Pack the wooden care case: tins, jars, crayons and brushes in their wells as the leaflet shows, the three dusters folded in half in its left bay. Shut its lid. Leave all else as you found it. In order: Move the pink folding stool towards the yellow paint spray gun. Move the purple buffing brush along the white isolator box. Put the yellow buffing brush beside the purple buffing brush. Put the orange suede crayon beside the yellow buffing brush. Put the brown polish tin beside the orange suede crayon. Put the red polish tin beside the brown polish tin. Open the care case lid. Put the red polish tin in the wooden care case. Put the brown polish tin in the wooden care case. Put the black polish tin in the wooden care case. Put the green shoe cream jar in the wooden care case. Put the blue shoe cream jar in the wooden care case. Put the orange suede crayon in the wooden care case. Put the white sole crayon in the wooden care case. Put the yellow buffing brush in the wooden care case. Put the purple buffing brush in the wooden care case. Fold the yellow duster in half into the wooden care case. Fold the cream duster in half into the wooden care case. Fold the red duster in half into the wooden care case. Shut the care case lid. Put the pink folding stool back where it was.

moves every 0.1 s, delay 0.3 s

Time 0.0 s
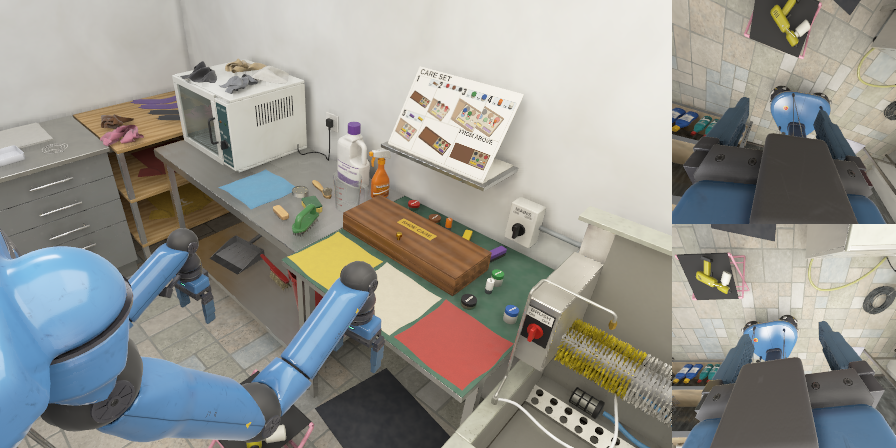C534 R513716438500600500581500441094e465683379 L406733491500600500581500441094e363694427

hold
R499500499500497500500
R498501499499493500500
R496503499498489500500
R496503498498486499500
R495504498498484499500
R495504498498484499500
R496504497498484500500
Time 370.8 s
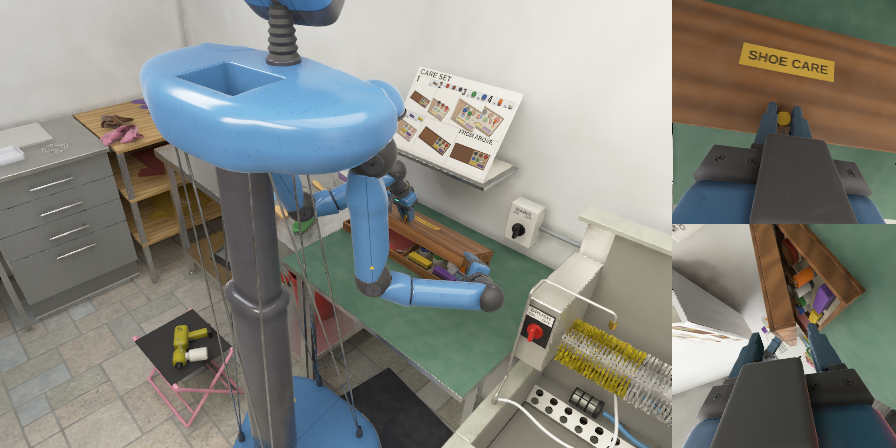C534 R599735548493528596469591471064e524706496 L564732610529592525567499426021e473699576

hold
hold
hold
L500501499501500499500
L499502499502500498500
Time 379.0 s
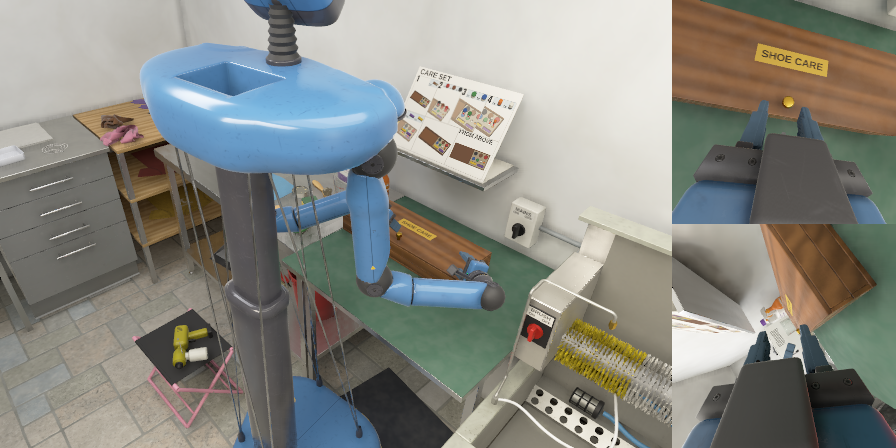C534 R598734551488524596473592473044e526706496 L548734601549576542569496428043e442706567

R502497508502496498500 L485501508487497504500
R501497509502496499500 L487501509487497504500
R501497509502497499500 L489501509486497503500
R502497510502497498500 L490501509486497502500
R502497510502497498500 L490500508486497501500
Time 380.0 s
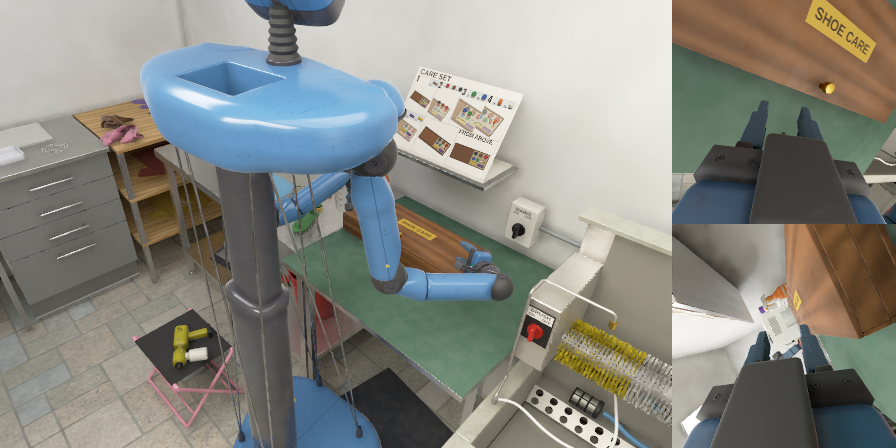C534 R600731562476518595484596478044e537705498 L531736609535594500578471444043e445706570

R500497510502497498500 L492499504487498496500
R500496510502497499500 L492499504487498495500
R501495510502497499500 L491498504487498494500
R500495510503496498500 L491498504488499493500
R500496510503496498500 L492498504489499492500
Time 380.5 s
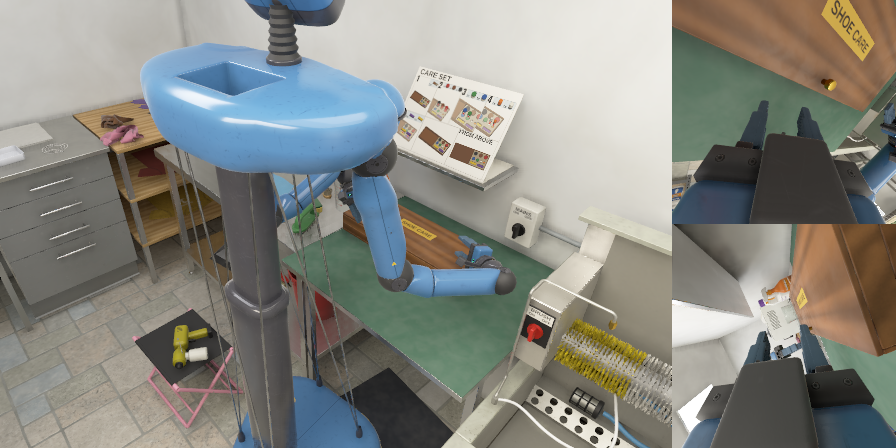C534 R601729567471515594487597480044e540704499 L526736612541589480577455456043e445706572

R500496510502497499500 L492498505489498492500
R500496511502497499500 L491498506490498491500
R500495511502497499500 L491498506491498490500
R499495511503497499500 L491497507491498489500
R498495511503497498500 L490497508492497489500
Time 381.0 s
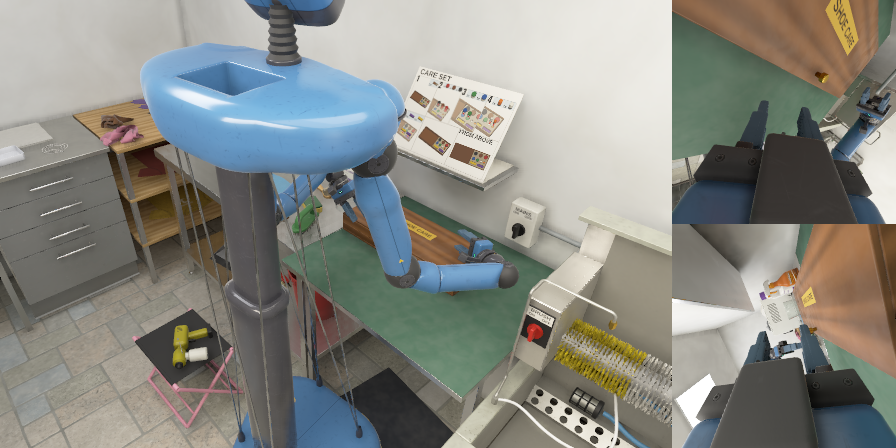C534 R601726573464511593491598484044e546703502 L521735614555574461570434472043e444706573

R499495511502497498500 L490497509493497489500
R499495511502496499500 L490497509493498488500
R499495511503496499500 L489495510494498487500
R499494511503497499500 L488494510495497487500
R498495511502497499500 L487494510496497487500
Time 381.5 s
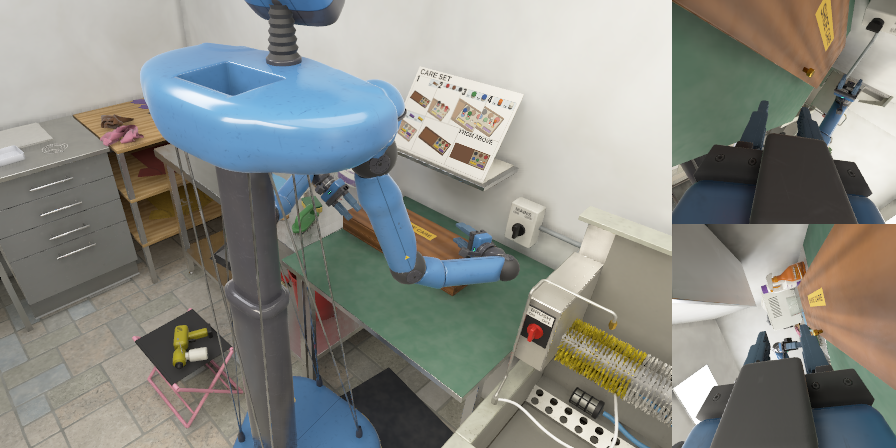C534 R600724579459508591494599488044e549702504 L516733618569556454556419485043e442706573

R498495511502497498500 L486493511496497487500
R498494511503497499500 L485490511497496487500
R498494511503497499500 L484487511498496487500
R498494511503497499500 L483484511499496487500
R497495511503497499500 L482482511499496487500
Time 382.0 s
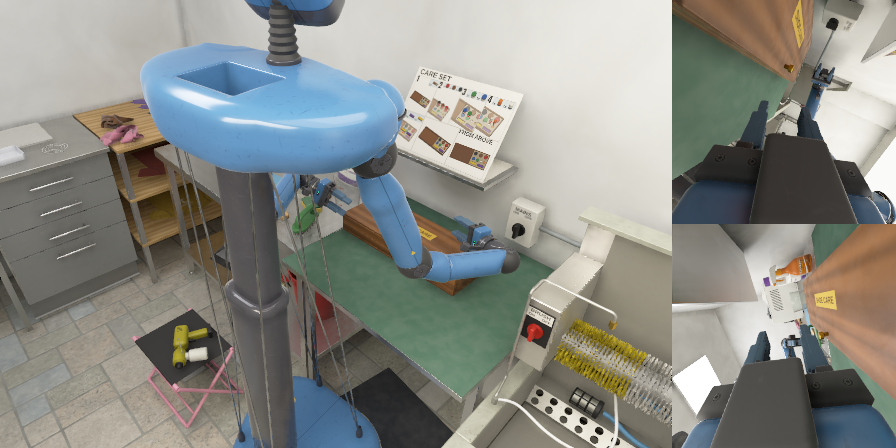C534 R600721585454505588497600493044e553700508 L509730624583532454534406496043e441706574

R497495510502497499500 L482483510499497488500
R498495509502498499500 L484484509500497489500
R498496507502498499500 L488487507500497491500
R499497505 L491490505500498494500
L495494502500499497500
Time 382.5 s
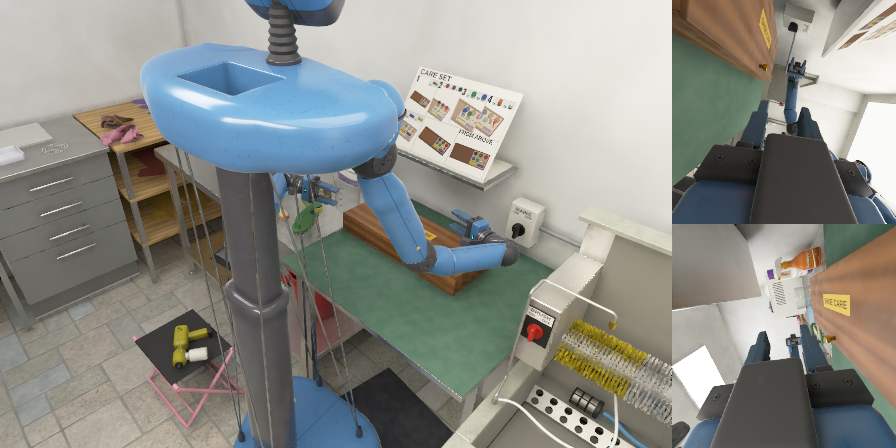C534 R598718592448501586499600499044e557697512 L499721631592508460508400500043e439706575

hold
R500500500
hold
hold
hold
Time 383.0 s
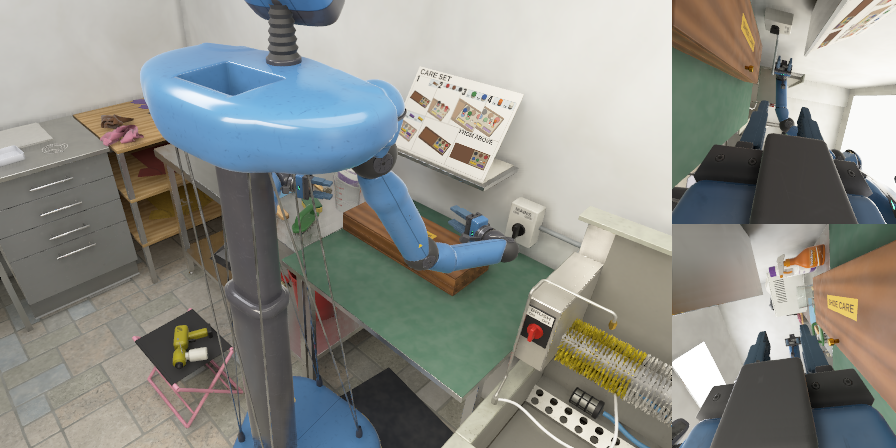C534 R598717594447500585500600500044e558697513 L496717632593500463500400500043e439706575

B497501500
L500500500 B490504500
B483506499
L497499499500500499500 B476509499
L496498498 B469511499
B463513499
B458515499
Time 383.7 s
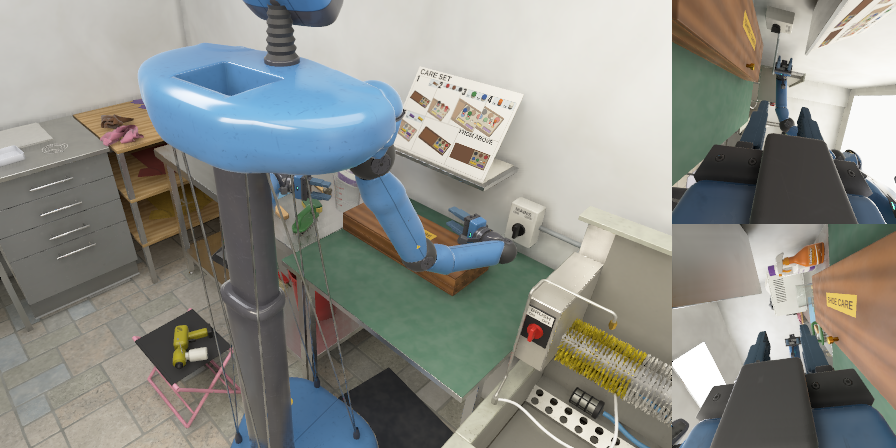C534 R595718592447500585500600500044e554697511 L493718631593501463501400500043e436706573

B453517499
B449519498
B445520498
B441522498
B438523498
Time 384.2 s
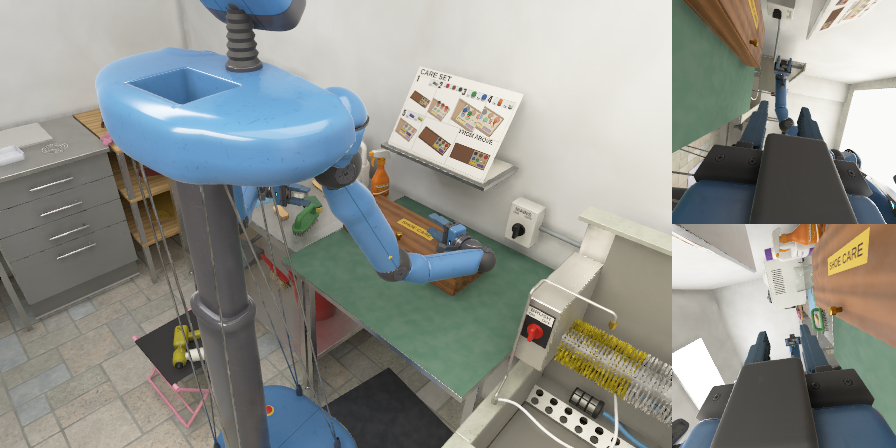C534 R575717580447500585500600500044e535697499 L474717619593500462500400500043e416706562

B436523498
B435523498
B435524498
B436524498
B436523498
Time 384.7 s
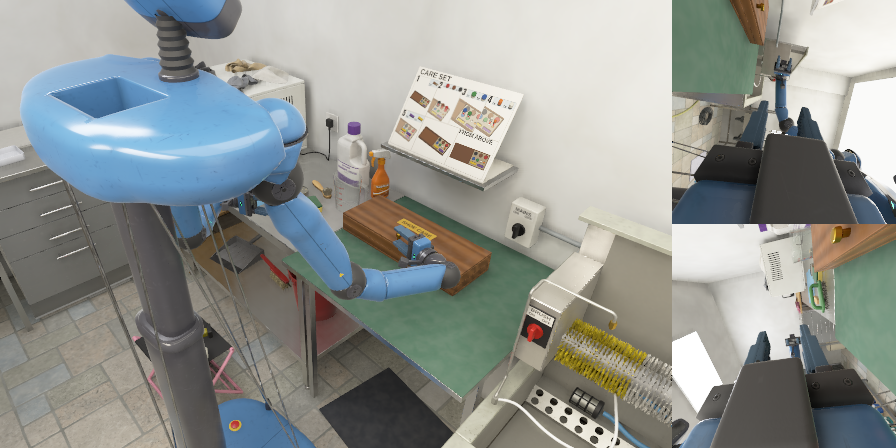C534 R545717562448500586500600500044e504697481 L443717602592500462500400500043e386706545

B437522498
B440522499
B444521499
B447519498
R501501501 B451517498
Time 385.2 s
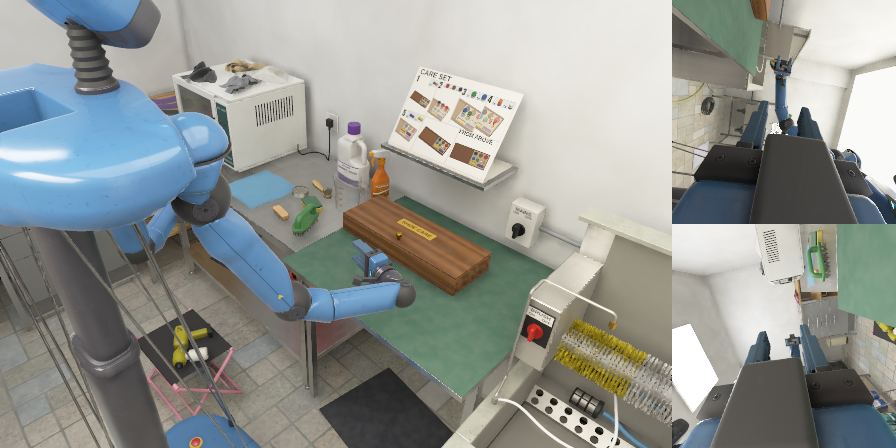C534 R509717541449500586500600500044e465697459 L408717582592500461500400500043e347706524

B457516499
B463514499
B468512499
B474509499
B481507499
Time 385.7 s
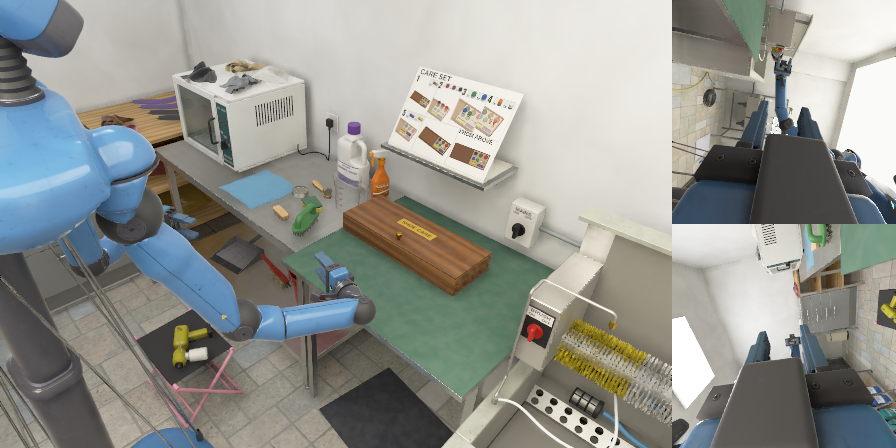C534 R486717527449500586500600500044e444697448 L385717569592500461500400500043e327706513

B488505500
B494502500
B499502500
B500506499
B499513499
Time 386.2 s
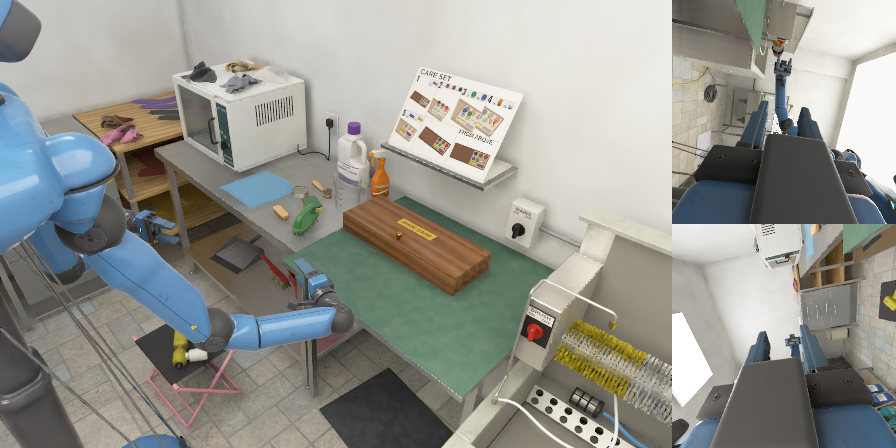C534 R473717520450500586500600500044e431697441 L372717562592500460500400500043e315706507

B498519499
B498525499
B497530499
B497535499
B497539498
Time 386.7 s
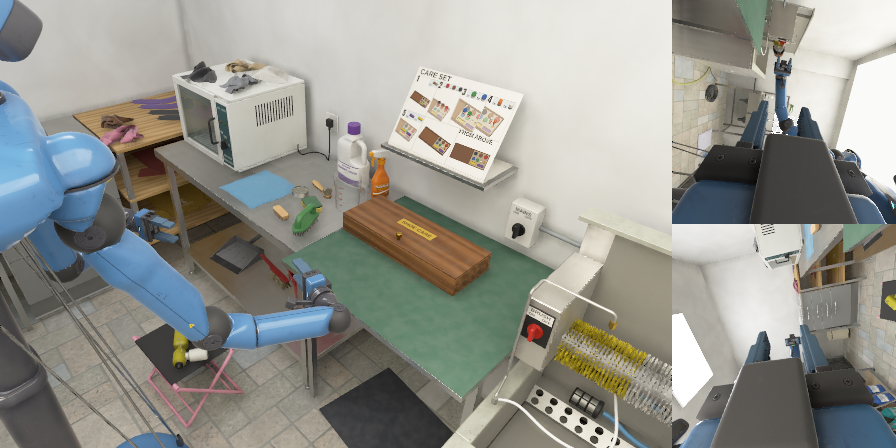C534 R471718523450500586500600500044e428697444 L370717565592500460500400500043e311706510

B497543498
B497546498
B497549497
B496552497
B495555497
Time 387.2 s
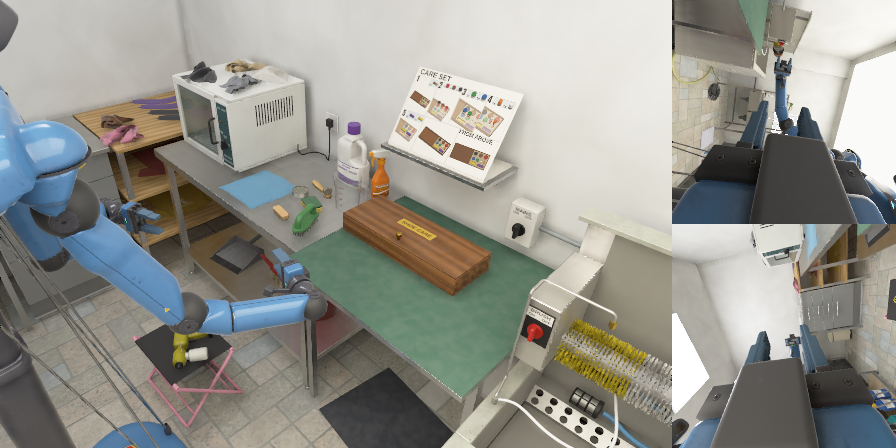C534 R453717536450500587500600500044e408697459 L353717579591500459500400500043e291706526

B495557498
B496558497
B496559497
B496559497
B496559497
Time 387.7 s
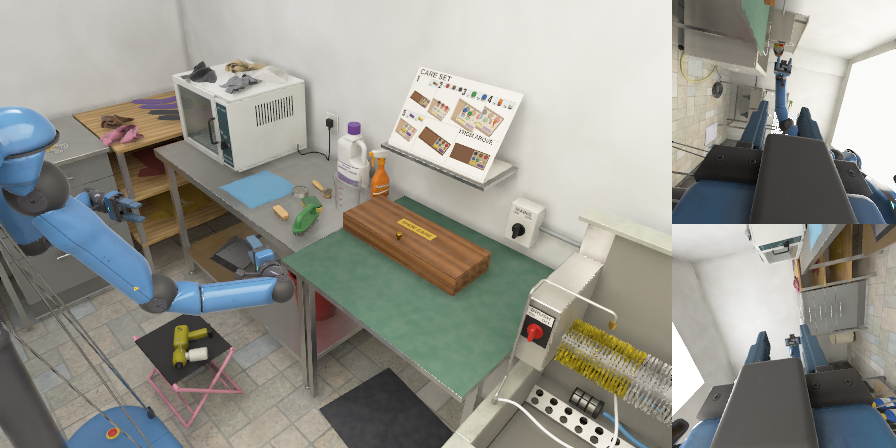C534 R432717552451500587500600500044e389697473 L332717595591500458500400500043e273706541

B496558497
B496556497
B496553498
B496551498
B496548498
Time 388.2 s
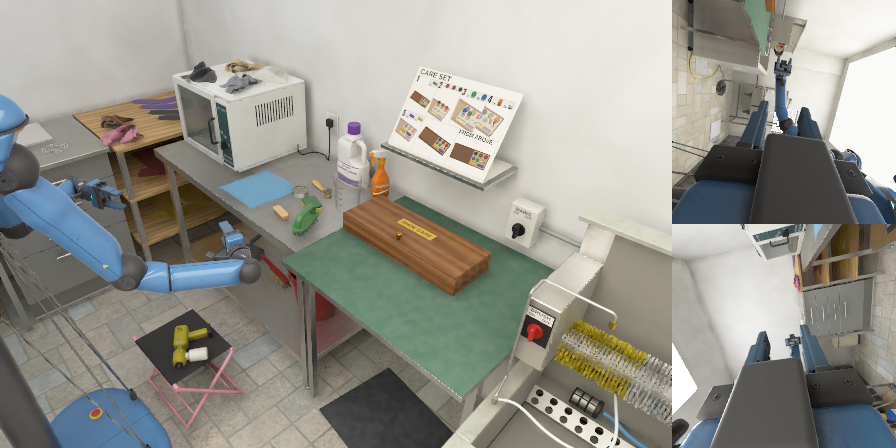C534 R408717571452500588500600500044e363697493 L308717616590500457500400500043e249706562

B496545497
B497540498
B498536498
B498531499
B498526499
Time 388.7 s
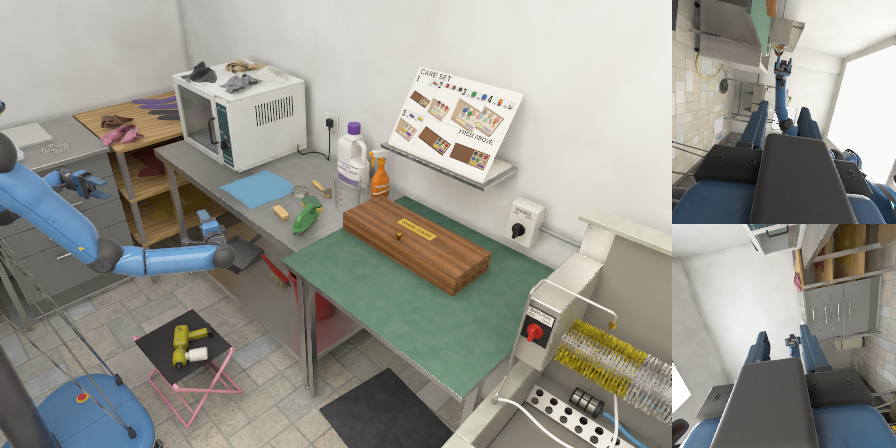C534 R385717589453500588500600500044e338697512 L286717635590500456500400500043e224706583

B498521499
B499515499
B499509499
B500504500
hold
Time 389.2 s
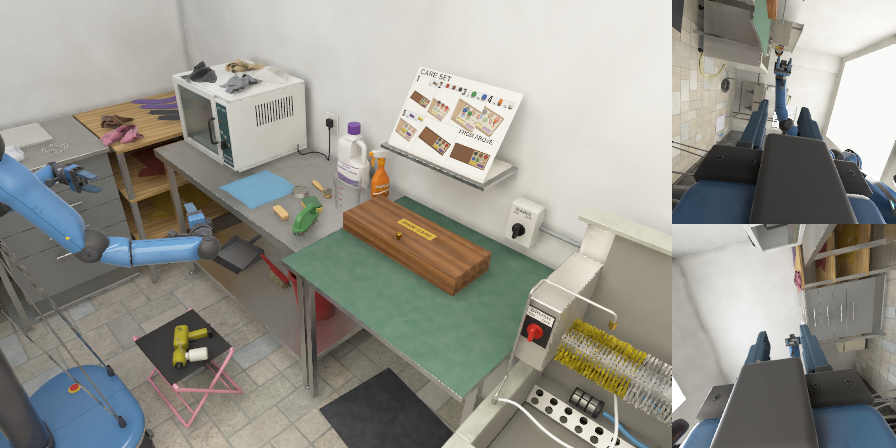C534 R374717598454500589500600500044e328697520 L275717644590500456500400500043e214706591

hold
hold
hold
hold
hold
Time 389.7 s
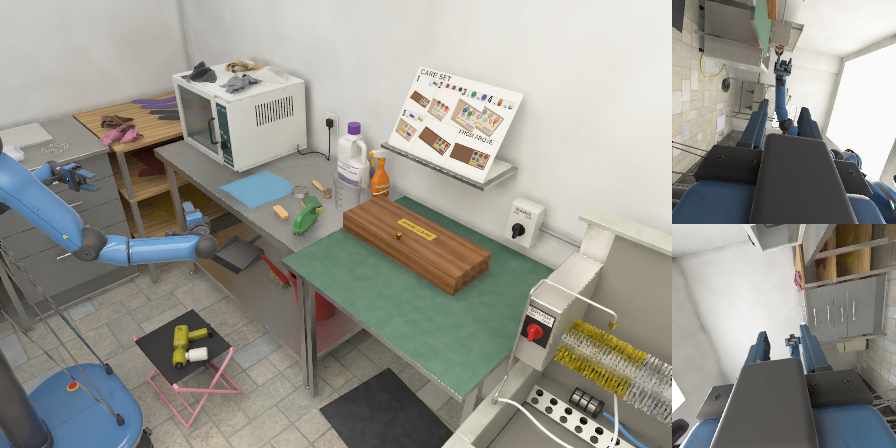C534 R373717599454500589500600500044e328697521 L275717645590500456500400500043e214706592

R500501500 L500501500
R500504500e500504500 L500504500e500504500
R500508500e500509500 L501507500e500509500
R500511500e500512500 L500510500e500512500
R500513500e500514500 L500513500e500514500
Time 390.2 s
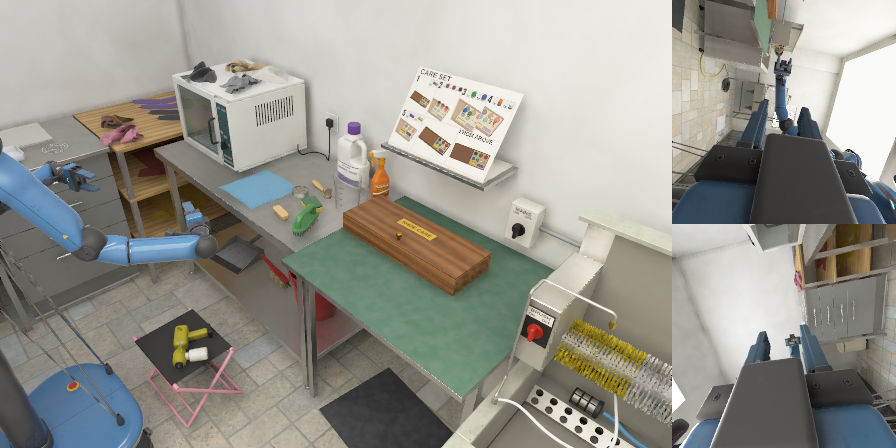C534 R373717599453500589500600500044e328697521 L274718645590500456500400500043e214706592

R500516500e500517500 L500517500e500517500
R500519500e500520500 L500520500e500520500
R500522499e500521500 L500522500e500521500
R500525499e501520500 L500524500e500521500
R500525500e501520501 L500524500e500520500
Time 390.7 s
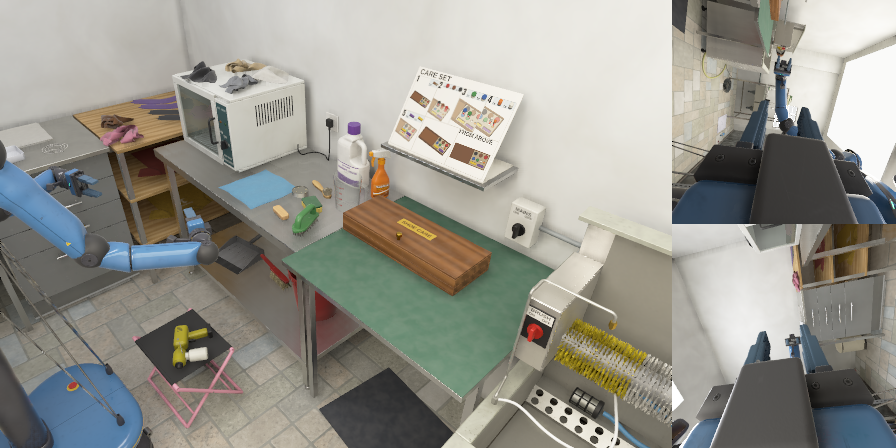C534 R373724599453500589500600500044e328704521 L274724645590500456500400500043e214713592

R500522500e501520500 L499523500e500520500
R500519500e500520500 L499521500e500520500
R500519500e500520500 L500519499e500520499
R500519500e500520500 L500519499e500520499
R500520500e500520500 L500520500e500520500
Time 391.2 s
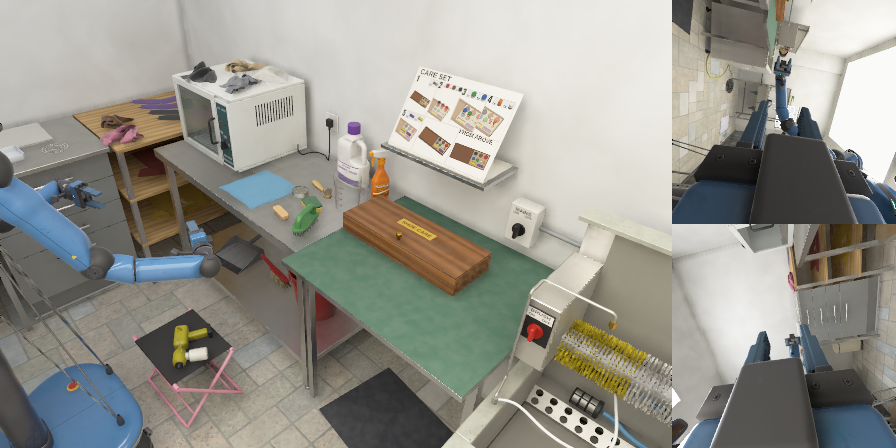C534 R373738599453500589500600500044e328715521 L274738645590500456500400500043e214724593

R500519500e500520500 L500519500e500520500
R500520500e500520500 L500519500e500520500
R500519500e500520500 L500519500e500520500
R500518500e499520500 L500519500e500520500
R500520500e500520500 L500520500e500520500
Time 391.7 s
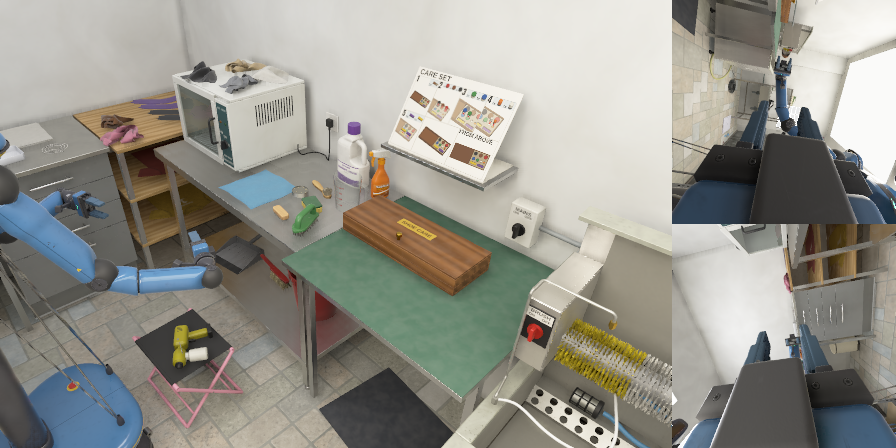C534 R373750599453500589500600500044e328728521 L274750645590500456500400500043e214737592

R499521500e500521500 L500520500e500520500
R500519500e499521500 L500519500e500520500
R500519500e499521500 L500519500e500520500
R500521500e500520500 L500521500e500520500
R500521500e500520500 L500521500e500520500
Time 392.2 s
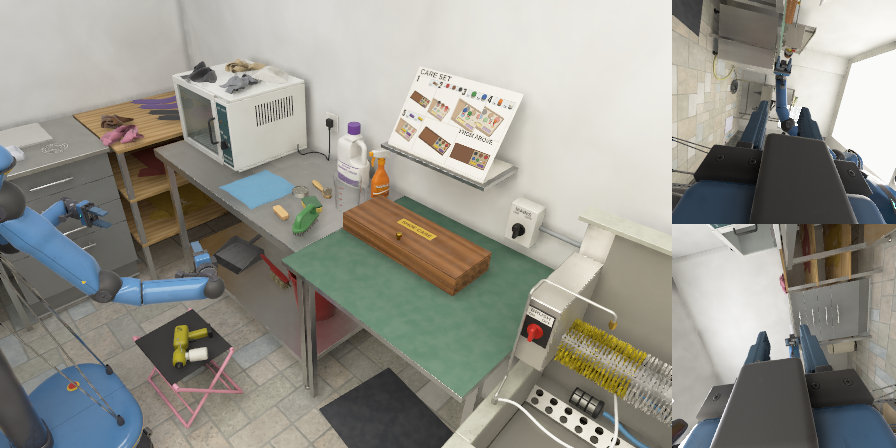C534 R373760599453500589500600500044e328737521 L274760645590500456500400500043e214746592

R500519500e500521500 L500520500e500520500
R500519499e499521500 L499519500e500521499
R500520499e500521500 L499520500e500521500
R500520500e500521500 L500520499e500521500
R500521500e500521500 L500521499e500521500
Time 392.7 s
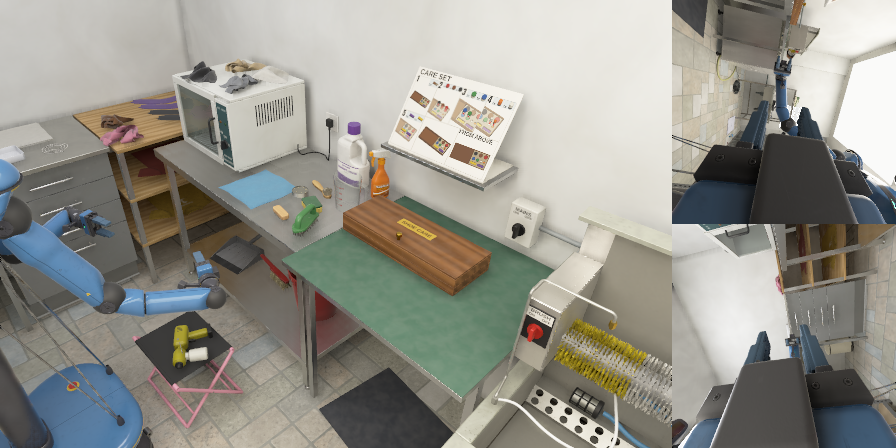C534 R373771599454500589500600500044e328748521 L274771645590500456500400500043e214758593

R500522500e500521500 L500522500e500521500
R500520500e500521500 L500520500e500521500
R500520500e500521500 L500519500e500520500
R499521500e500521500 L500521500e500520500
R499520500e500521500 L500521500e500520500
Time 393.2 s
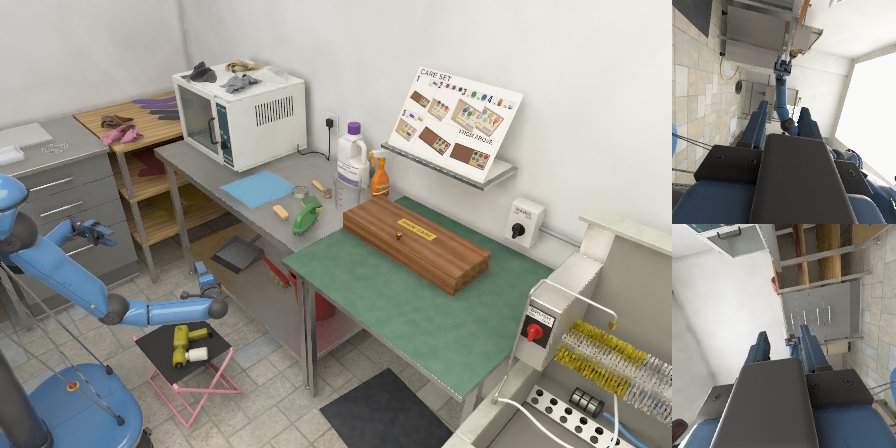C534 R373783599454500589500600500044e328760521 L274783645590500456500400500043e214769592

R500520500e500520500 L500520500e500520500
R500520500e500520500 L500519500e500520500
R500518500e500520500 L500519500e500520500
R500519500e500520500 L500519500e500520500
R500520500e500520500 L500519500e500520500
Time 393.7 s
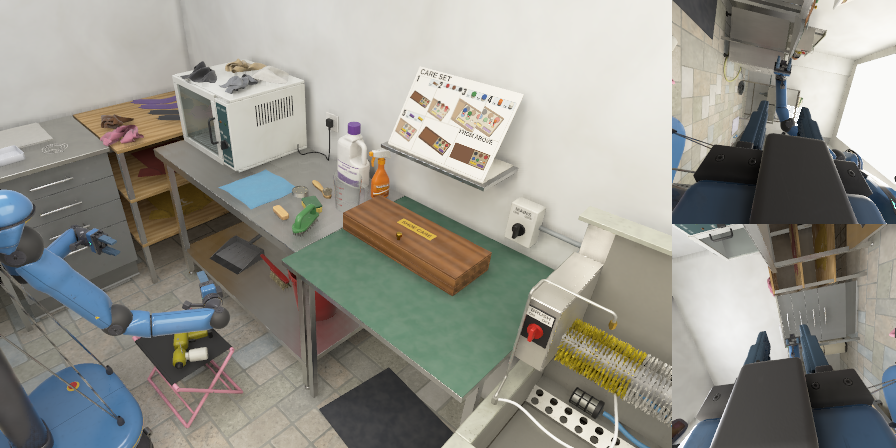C534 R373794599453500589500600500044e328771521 L274794645590500456500400500043e214781592

R500520500e500520500 L500520500e500520500
R500519500e500520500 L500520500e500520500
R500519500e500520500 L500520500e500520500
R500519500e499520500 L499519500e500520500
R500517500e499521500 L499517500e500520499
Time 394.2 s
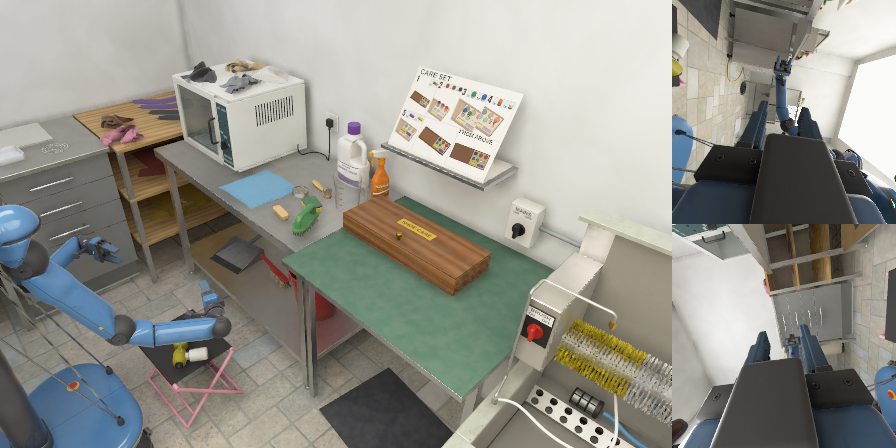C534 R373806599454500589500600500044e328785521 L274806645590500456500400500043e214794592

R500515500e498522499 L500514500e500521499
R500512499e498517499 L500512499e500516499
R500508499e499510500 L500508499e500510500
R500504500e500504500 L500505500e500504500
hold
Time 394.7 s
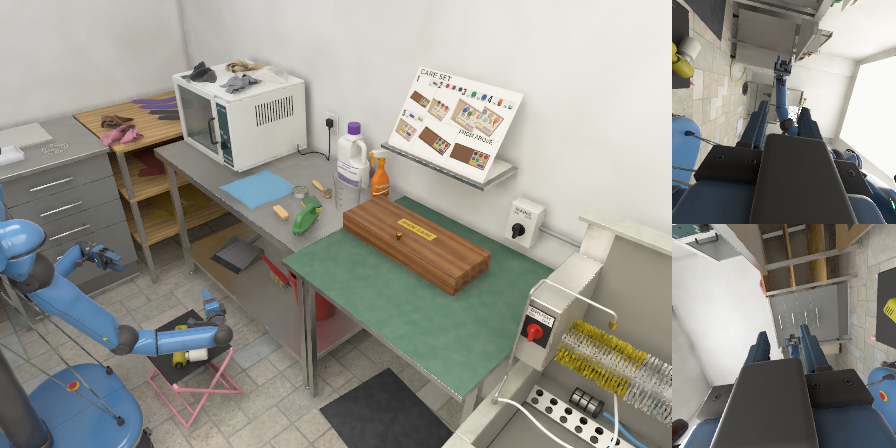C534 R373815599454500589500600500044e328794521 L274815645590500456500400500043e214803592

hold
hold
R500502500 L500501500
R500505500e500504500 L500504500e500504500
R500508500e499509500 L500508500e500509500
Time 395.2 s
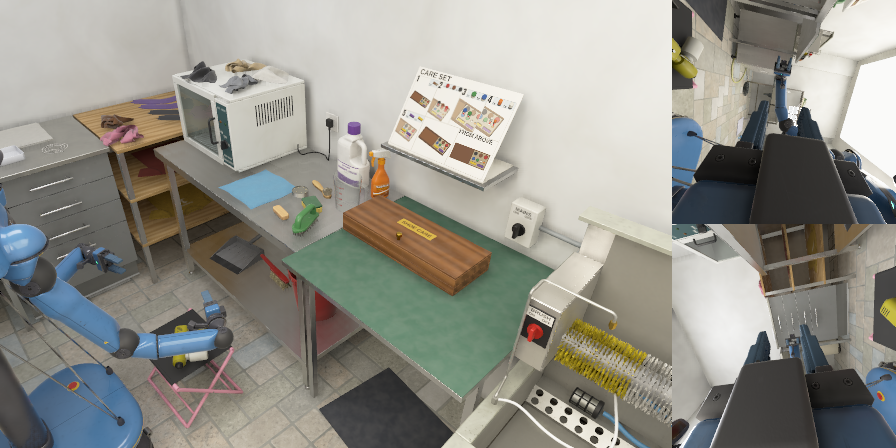C534 R373817599454500589500600500044e327797521 L274817645590500456500400500043e214806592

R500511500e499513500 L500512500e500513500
R500514500e499515500 L500515500e500515500
R499518500e500518500 L500518500e500518500
R499522500e500520500 L500521500e500520500
R500525500e501520500 L500524500e500521500
